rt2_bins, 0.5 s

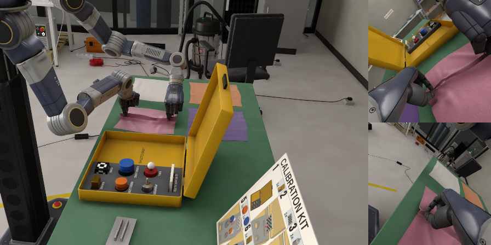R 297 181 30, 0 2 -100, 0 100 2, 0, tips 16 42 122, 17 56 124, 7 45 63, -10 43 56, -22 42 51. L 484 182 31, 0 -3 -100, 0 100 -3, 0, tips 15 -40 123, 17 -54 124, 7 -45 62, -10 -43 56, -22 -41 51. Base. Camera 630 -1131 771, -5 86 -50, 99 9 6

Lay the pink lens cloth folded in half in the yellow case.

0 128 128 139 128 128 128 255 128 128 128 128 128 128 128 128 128 128 128 128 128 128 128 127 128 140 128 128 128 255 128 128 128 128 128 128 128 128 128 128 128 128 128 128 128 128 128 128
